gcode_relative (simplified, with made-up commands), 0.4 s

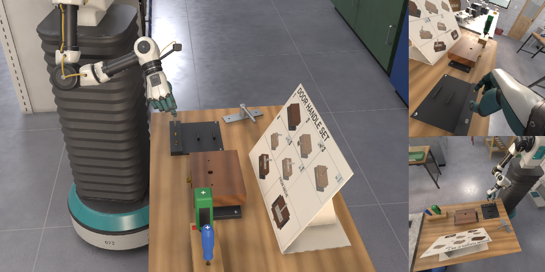R 383 -412 121, 36 5 -93, 17 -99 1, 17, tips 15 24 124, 16 68 125, 6 44 74, -10 40 66, -22 39 60. Base. Camera 671 -1725 1010, -11 79 -60, 99 13 -1

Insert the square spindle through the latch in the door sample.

G91 G1 X-11.8 Y45.8 Z-14.4 A0.0 B0.7 C1.6 S11.7
M100 (thumb) 0.0 3.8 -0.4
M100 (index) -0.9 1.6 0.1
M100 (middle) 0.1 -0.3 0.9
M100 (ring) 0.3 0.0 1.1
